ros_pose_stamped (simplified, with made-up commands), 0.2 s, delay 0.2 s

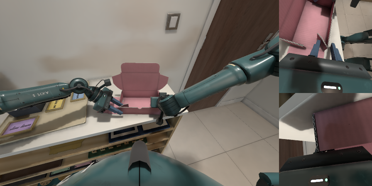R 484 -108 29, 74 -1 -68, 2 100 0, 9. L 414 96 41, 0 -70 -71, -100 1 -1, 35. Base. Head 0 43. Camera 112 0 432, 73 0 -68, 0 -100 0
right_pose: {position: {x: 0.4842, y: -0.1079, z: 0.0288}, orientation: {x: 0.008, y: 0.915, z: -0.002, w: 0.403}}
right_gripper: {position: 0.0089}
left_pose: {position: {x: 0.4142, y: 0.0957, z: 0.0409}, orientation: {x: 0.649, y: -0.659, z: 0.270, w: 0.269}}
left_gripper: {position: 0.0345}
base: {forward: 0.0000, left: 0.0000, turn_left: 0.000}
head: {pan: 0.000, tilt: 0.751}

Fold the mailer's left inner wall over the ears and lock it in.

right_pose: {position: {x: 0.4843, y: -0.1081, z: 0.0287}, orientation: {x: 0.009, y: 0.915, z: -0.004, w: 0.404}}
right_gripper: {position: 0.0000}
left_pose: {position: {x: 0.4189, y: 0.1521, z: 0.0611}, orientation: {x: 0.649, y: -0.658, z: 0.270, w: 0.269}}
left_gripper: {position: 0.0455}
head: {pan: 0.002, tilt: 0.751}
